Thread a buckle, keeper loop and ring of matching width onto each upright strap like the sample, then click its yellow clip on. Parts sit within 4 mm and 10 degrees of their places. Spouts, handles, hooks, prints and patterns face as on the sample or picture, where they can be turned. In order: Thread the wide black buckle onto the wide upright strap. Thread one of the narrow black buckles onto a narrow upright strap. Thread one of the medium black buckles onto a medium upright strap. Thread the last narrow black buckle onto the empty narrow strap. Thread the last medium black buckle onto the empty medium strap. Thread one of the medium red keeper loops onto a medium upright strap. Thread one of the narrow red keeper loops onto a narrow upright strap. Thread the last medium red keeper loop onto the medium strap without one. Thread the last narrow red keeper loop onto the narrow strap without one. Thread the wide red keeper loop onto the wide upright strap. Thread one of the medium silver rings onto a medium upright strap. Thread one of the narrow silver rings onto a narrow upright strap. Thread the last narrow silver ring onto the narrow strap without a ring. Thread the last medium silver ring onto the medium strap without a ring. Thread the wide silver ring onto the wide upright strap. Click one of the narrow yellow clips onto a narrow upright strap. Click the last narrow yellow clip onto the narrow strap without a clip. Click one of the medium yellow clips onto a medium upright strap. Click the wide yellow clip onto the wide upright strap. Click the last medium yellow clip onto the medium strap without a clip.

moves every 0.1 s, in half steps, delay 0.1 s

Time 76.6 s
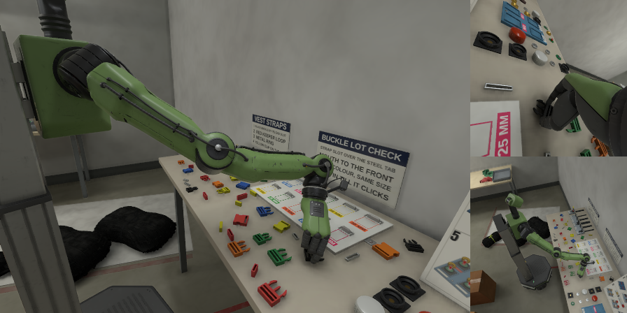C518 R553600374490599501485500401017t515523624i516568625m507543567r490541558e489539387

R500466500e500466500
R500454500m500501498r500501498e500458500
R498446501e501456497
R498448501e499456498
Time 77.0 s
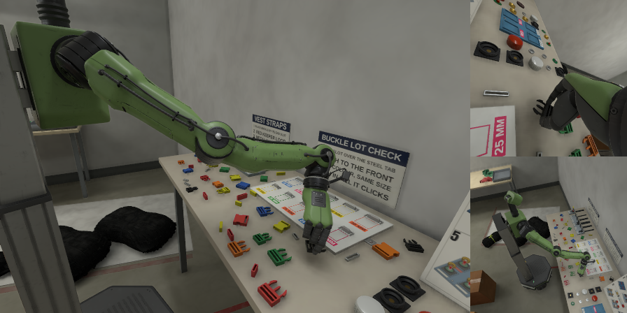C518 R553592374490600501485500401017t515523624i516568625m507544564r490542556e489532387

R499454498e500456500
R499456498e500456500
R498454501e500456500
R498454501e500456500
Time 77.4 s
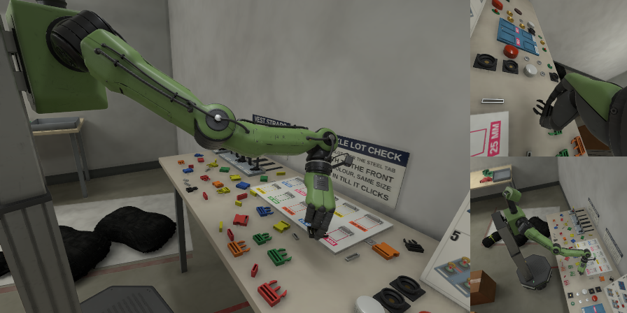C518 R553581374490599501485499401018t515523624i516568625m507544564r490543555e489522387

R498458501e500458500
R500460500e500458500
R500460500e500458500
R498462501t504524493m500501499e500458500
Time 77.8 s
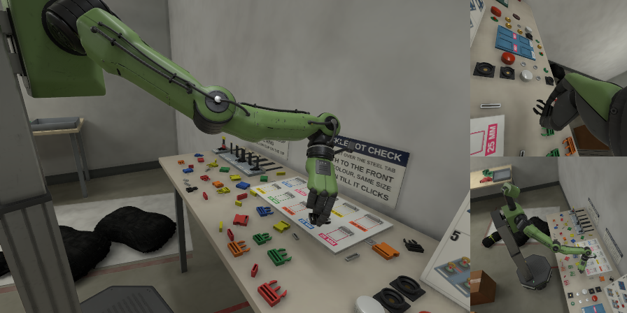C518 R553572374490599501485500401018t515523624i516568625m507544564r490543555e489512387

R498470501e499462503
R498484501e499478503
R500496500
hold
